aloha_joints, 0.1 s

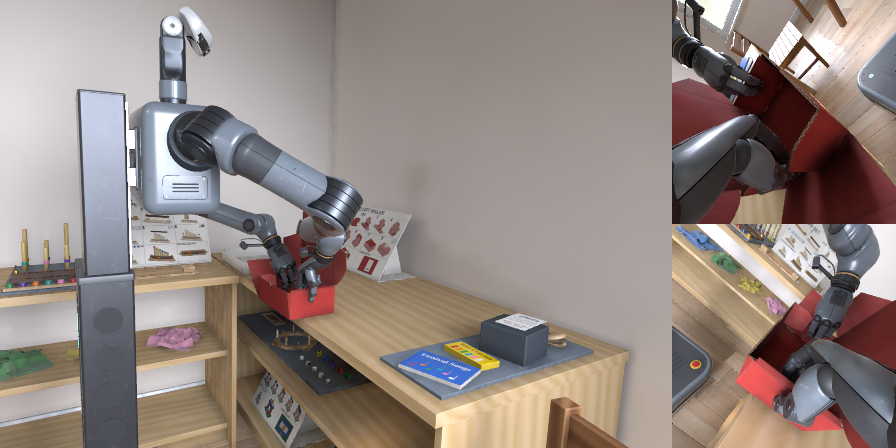R joints 47 48 -77 112 71 -44 -25, 425 -12 822, 0 -6 -100, -4 100 -6, 14, tips 16 33 122, 25 64 124, 6 63 123, -13 42 59. L joints 7 63 -44 120 52 -41 -46, 450 200 805, 34 15 -93, -9 99 13, 0, tips 17 -40 123, 24 -54 125, 6 -53 124, -14 -43 57. Torso joints 716. Base. Camera -183 -1169 1216, 51 85 -13, 86 -51 3
[0.117, 1.092, -0.775, 2.091, 0.901, -0.723, -0.799, 0.00, 0.017, -0.040, 0.123, 0.024, -0.054, 0.125, 0.006, -0.053, 0.124, -0.014, -0.043, 0.057, 0.819, 0.846, -1.351, 1.948, 1.233, -0.775, -0.433, 0.15, 0.016, 0.033, 0.122, 0.025, 0.064, 0.124, 0.006, 0.063, 0.123, -0.013, 0.042, 0.059, 0.716, 0.000, 0.000, 0.000]

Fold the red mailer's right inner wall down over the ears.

[0.122, 1.087, -0.782, 2.080, 0.908, -0.727, -0.804, 0.00, 0.024, -0.075, 0.103, 0.022, -0.032, 0.114, 0.006, -0.042, 0.118, -0.013, -0.043, 0.057, 0.820, 0.842, -1.354, 1.940, 1.232, -0.778, -0.434, 0.00, 0.019, 0.053, 0.116, 0.024, 0.053, 0.121, 0.006, 0.053, 0.120, -0.013, 0.041, 0.063, 0.715, 0.000, 0.000, -0.001]
